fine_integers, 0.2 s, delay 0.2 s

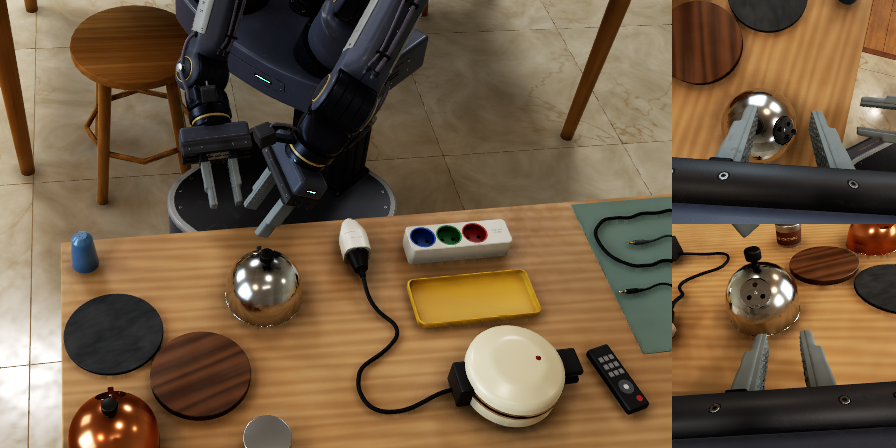R 499 271 79, 53 76 -39, 82 -57 -1, 28. L 541 378 155, 43 -25 -87, -50 -87 0, 47. Camera 1236 963 1161, -56 -36 -74, -63 77 10
49922,27126,7855,-20097,-10371,-13220,2825,54094,37846,15537,28140,-7577,7542,4661

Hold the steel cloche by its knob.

49766,32698,6977,-20122,-10322,-13356,2825,54282,41204,11788,28162,-7459,7539,4661
